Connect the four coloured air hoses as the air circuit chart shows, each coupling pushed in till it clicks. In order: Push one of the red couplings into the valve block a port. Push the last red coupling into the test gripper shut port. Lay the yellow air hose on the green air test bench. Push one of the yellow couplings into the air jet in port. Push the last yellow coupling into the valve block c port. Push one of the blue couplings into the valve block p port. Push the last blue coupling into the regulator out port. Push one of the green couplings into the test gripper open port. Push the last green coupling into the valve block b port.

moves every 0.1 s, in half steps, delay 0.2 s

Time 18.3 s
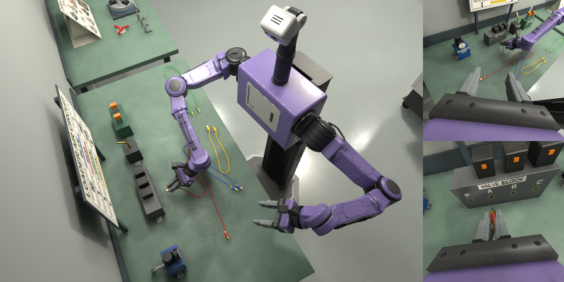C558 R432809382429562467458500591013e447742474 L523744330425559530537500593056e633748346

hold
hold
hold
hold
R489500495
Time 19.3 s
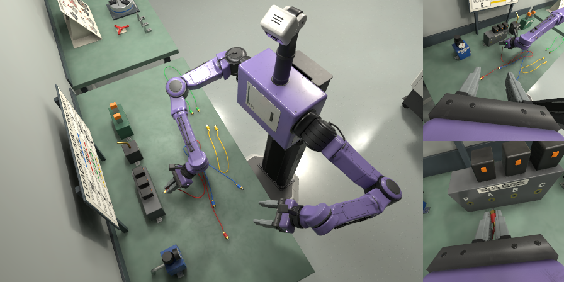C558 R429809380428562468459500591013e448743473 L523744331425559530537500593056e633748346

R481500492
R483500492
R481500492
R481500492
R479500491
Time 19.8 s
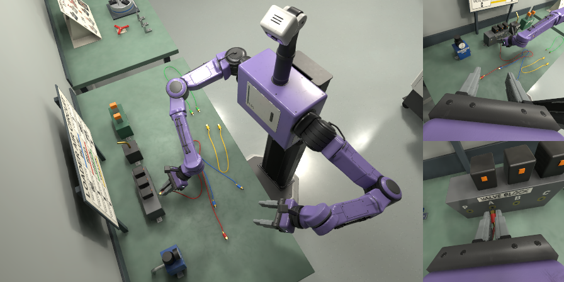C558 R424809378428562468459500591013e448744472 L523744331425559530537500593056e633748346

R477500491
R474500488
R472500488
hold
R481500492498500502500
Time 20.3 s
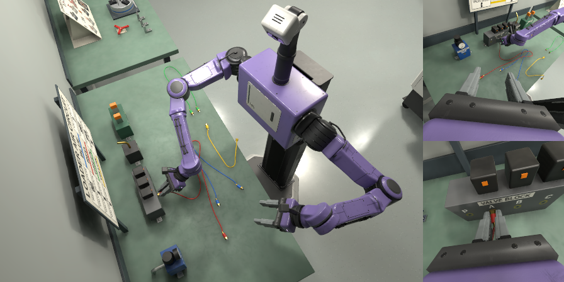C558 R422809377429563468459500591013e448744472 L523744331425559530537500593056e633748346

R487500495
R494500499
R500500502
R505500503
hold
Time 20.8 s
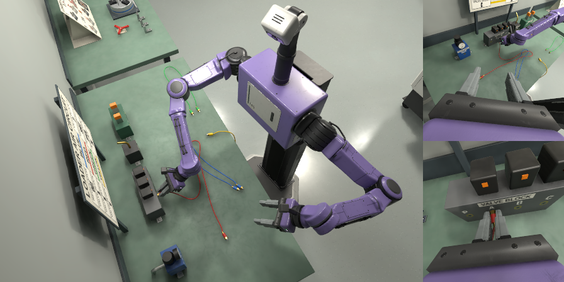C558 R422809377429563468459500591013e448744472 L523744331425559530537500593056e633748346

hold
hold
hold
hold
hold
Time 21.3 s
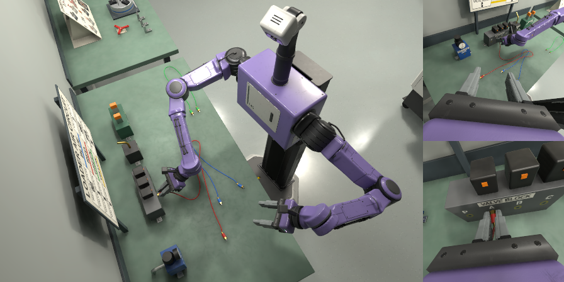C558 R422809377429562468459500591013e448744472 L523744330425559530537500593056e633748346

hold
hold
hold
hold
hold
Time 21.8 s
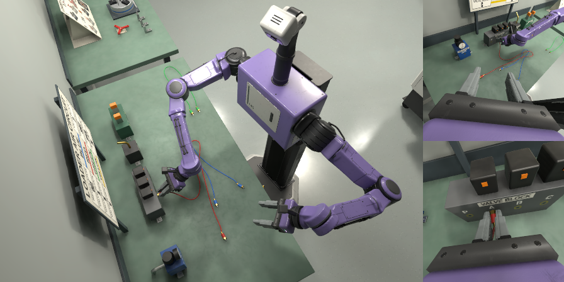C558 R422809377429562468459500591013e448744472 L523744330425559530537500593056e633748346

hold
R502500500
R498500500500500500515
R496500499500500500514
hold
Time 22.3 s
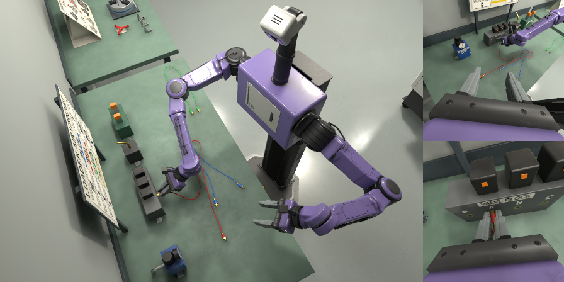C558 R422809377429562468459500591013e448744472 L523744330425559530537500593056e633748346

hold
R500498500e501508504
R507480504e497494505
R517460506e494482509
R532440505
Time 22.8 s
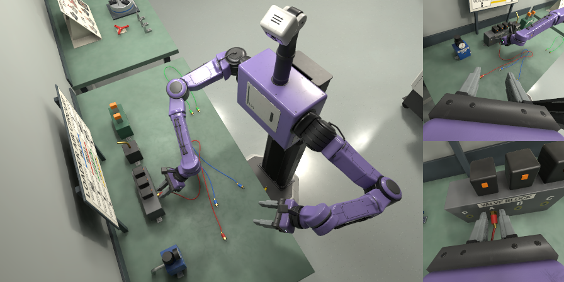C558 R422809377429562468459500591027e448744472 L523744330425559530537500593056e633748346

R543432501500496500505
R553440491502484500500
R558450480502468500500
R562466471500456500500
R565476465500450500500
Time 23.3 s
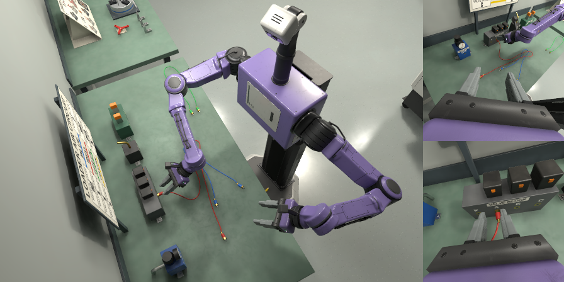C558 R429798377430562465455500589032e447739473 L523744330425559530537500593056e634747346

R566484461500448500500
R568490460500448500503
R567498457500448498500
R567502457500448498500
R567504457500448498500
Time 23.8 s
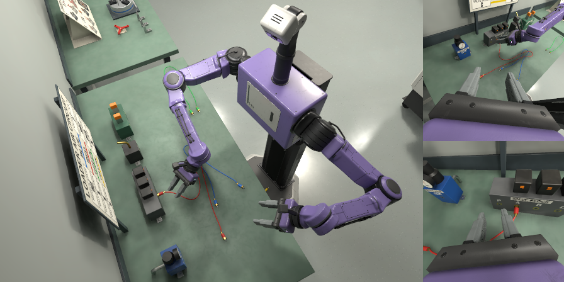C558 R441794370445562444429499570035e445737477 L523744331425559530537500593056e634747346

R569504458498448500505
R569504458498446500500
R571504458498446500500
R568504460500446500500
R570506460500448500504
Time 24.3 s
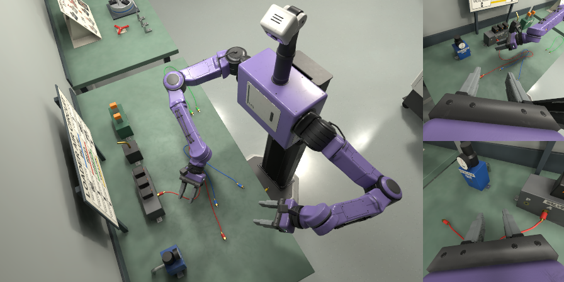C558 R454795362467562429409500542040e445739478 L523744331425559530537500593056e634747346

R568506460500448500500
R568508462498448498500
R568510462498448498500
R567514464500448498504e513480460
R567516464500446500500e520468447
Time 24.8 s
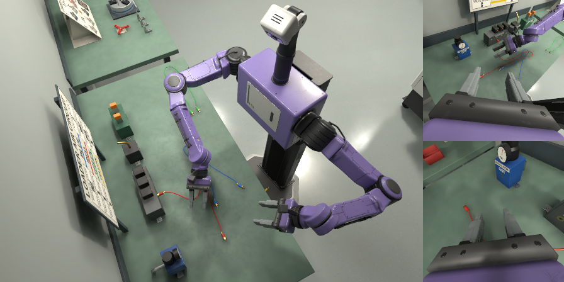C558 R468796354494562422400500508044e447738474 L523744331425559530537500593056e634747346

R563520465500448500500e522474446
R557526465500448500500e526494448
R550534468498452500504e525546462
R539538472498452500500e526582475
R531544480498456500500e526596483
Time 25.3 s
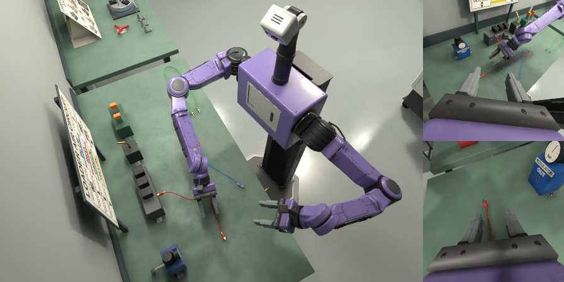C558 R480801347521563425404500473052e450734465 L523744330425559530537500593056e634747346

R521534490498466498500
R511520496
R506508499
hold
hold
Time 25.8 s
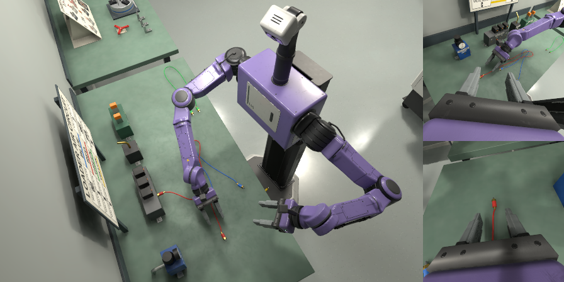C558 R485807344539562432413501451052e455748461 L523744330425559530537500593056e633748346

hold
hold
hold
hold
hold
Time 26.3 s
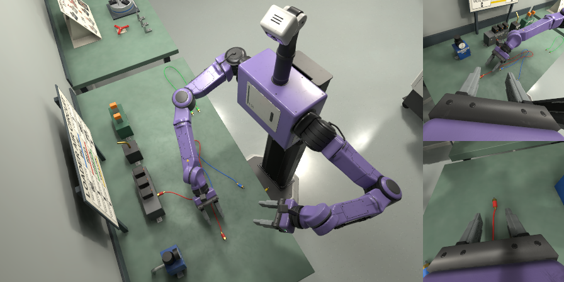C558 R486807344539562432413501451052e455749461 L523744330425559530537500593056e633748346

hold
hold
R507504485500500502495
R515508469500502502487
R526518446
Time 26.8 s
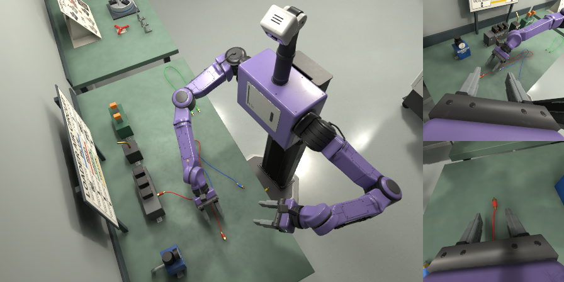C558 R486807344539562432413501451052e455749461 L523744330425559530537500593056e633748346

R534526432500504500500
R533538434
R529548443
R518548463500502502500
R511540478
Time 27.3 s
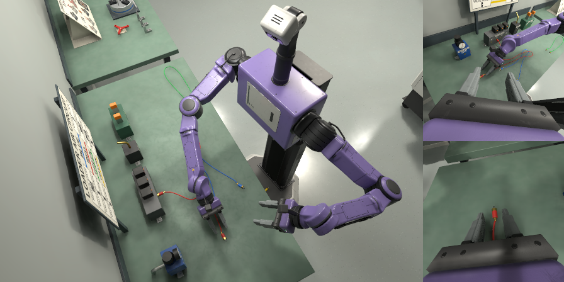C558 R491812333538562432412500452039e463752452 L523744330425559530537500593056e633748346

R504526491
R501518496
hold
hold
hold
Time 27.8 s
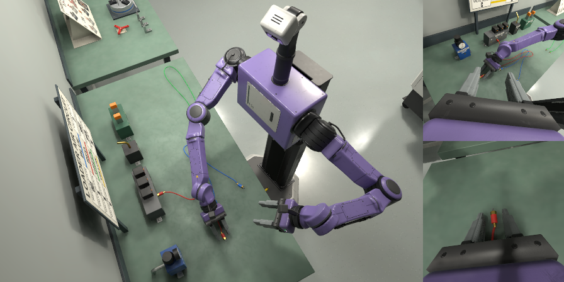C558 R492818330537562431412500452039e470757447 L523744331425559530537500593056e633747346

R500500500500500500461
hold
hold
hold
hold
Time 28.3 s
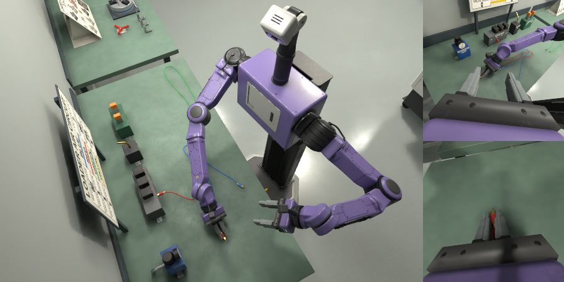C558 R493819329537562431412499452012e471758447 L523744331425559530537500593056e633748346

hold
hold
hold
R500474502500502500500
R497448503500504500500
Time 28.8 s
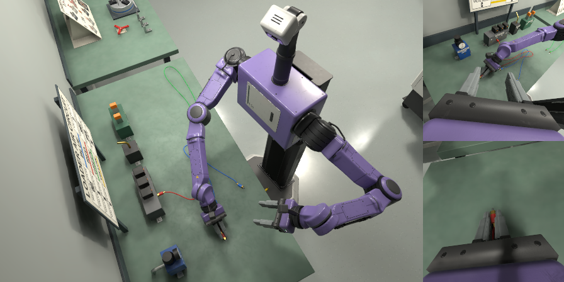C558 R493819329537562431412500452012e471758447 L523744330425559530537500593056e633748346

R489412512500512500500
R477394530500520500500e430392531
R458400558500528500500e419364552
R444422588500530500500
R433454610500530498500e431370581
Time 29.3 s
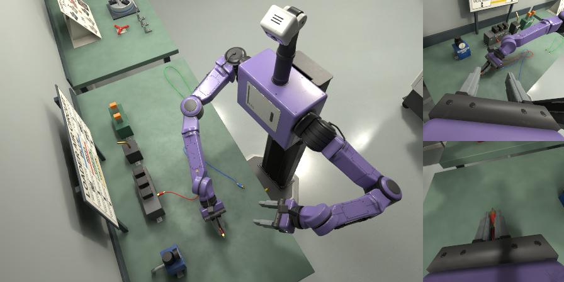C558 R490806331532562429409499459012e464749449 L523744330425559530537500593056e633747346

R430480622500530498500e435418598
R427494627501530496500
R424500629500532498500
R420500630500534498500
R418500631500534500500
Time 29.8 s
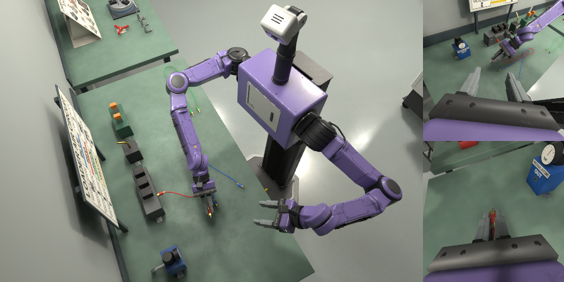C558 R477798352517562424402499478012e450728465 L523744330425559530537500593056e634747346

R418500631500534500500
R417502633500534500500
R417504633500534500500
R415504633500534500500
R415504633500534500500
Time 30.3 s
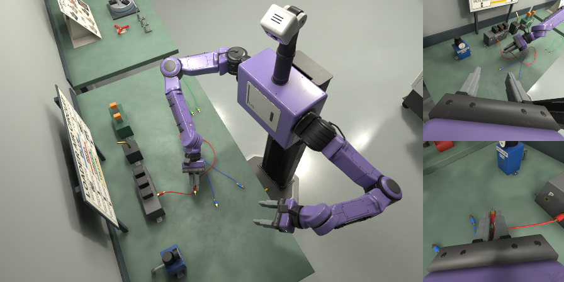C558 R462798378500562422400500501012e442734494 L523744331425559530537500593056e634747346

R415504635500534500500
R415504635502534500500
R417504635502534500500
R417504635502534500500
R416504637502534500500
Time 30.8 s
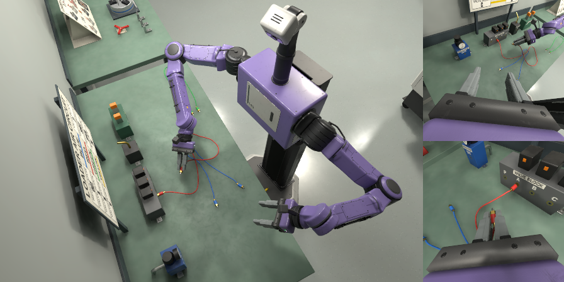C558 R446798403482562423403500523012e446735521 L523744331425559530537500593056e634747346

R414504637502534500500
R414504637502534500500
R416504637500536500500
R416504637500536500500
R418504638500534500500
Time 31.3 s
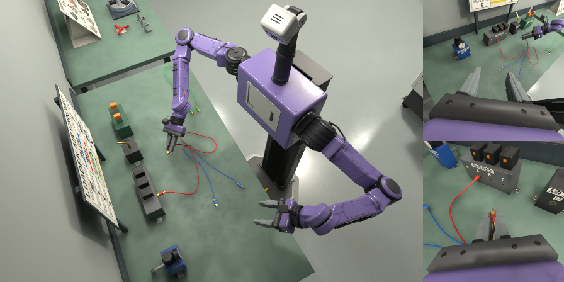C558 R429799429466562430410500544012e457734543 L523744331425559530537500593056e634747346

R418502638502534500500
R418502638502534500500
R418502638502534500500
R418502638500534500500
R418500638500534500500e554492533
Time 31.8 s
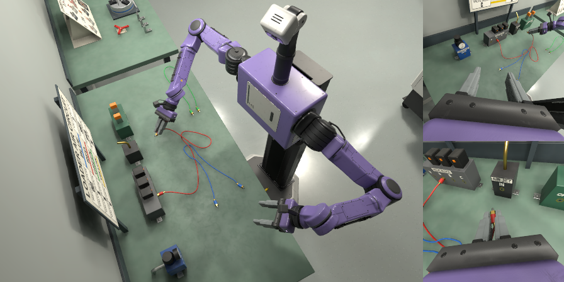C558 R413799456451562439423500563012e473733558 L523744331425559530537500593056e634747346

R420502640500534500500e548490525
R420502640500534500500e539490519
R418504638500534500500e528490514
R416508631500534500500
R411526613502534500500
